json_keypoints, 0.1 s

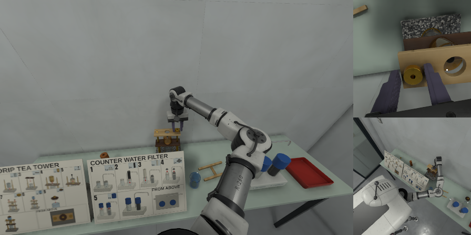R 794 10 248, 0 -1 -100, -20 98 -1, 35. Base. Camera 258 2 703, 82 2 -57, 2 -100 0
{"arm": {"points": [793.8, 10.8, 367.7, 799.2, -16.6, 247.8, 788.3, 37.0, 247.5]}, "base": [0.0, 0.0, 0.000]}

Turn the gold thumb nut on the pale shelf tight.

{"arm": {"points": [793.7, 10.9, 367.7, 797.5, 0.9, 247.7, 790.0, 19.5, 247.6]}, "base": [-0.1, 0.1, 0.000]}
